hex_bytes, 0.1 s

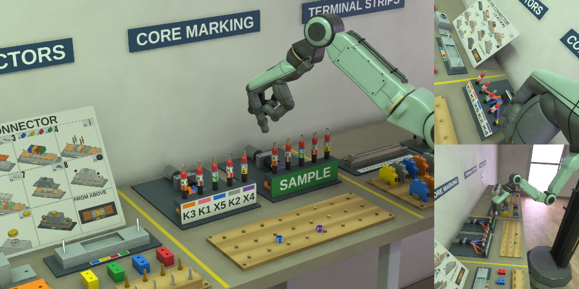R 98 578 1572, -1 100 1, -91 -1 41, 0, tips 27 53 96, 23 58 149, 8 52 90, -14 48 79. Base. Camera 804, -1 37 93, 100 3 0

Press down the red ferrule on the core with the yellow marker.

8357B07F1800800800FFF800800800800800800800800800800800800800800800
